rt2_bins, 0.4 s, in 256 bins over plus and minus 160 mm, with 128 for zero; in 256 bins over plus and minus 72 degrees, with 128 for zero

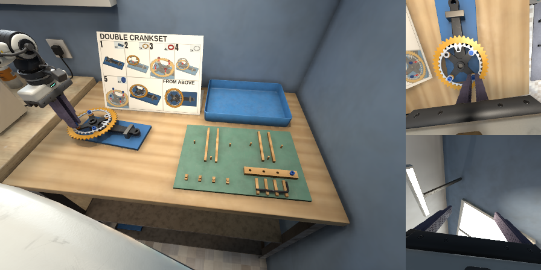R 385 -15 1883, 63 71 32, 44 2 -90, 128. L 381 620 933, 0 1 -100, -97 -24 0, 11. Base. Head 22 48. Camera 143 30 1359, 62 26 -74, 38 -92 0

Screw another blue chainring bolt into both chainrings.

0 128 128 128 128 128 128 0 127 129 128 128 128 48 242 128 128 128 128 128
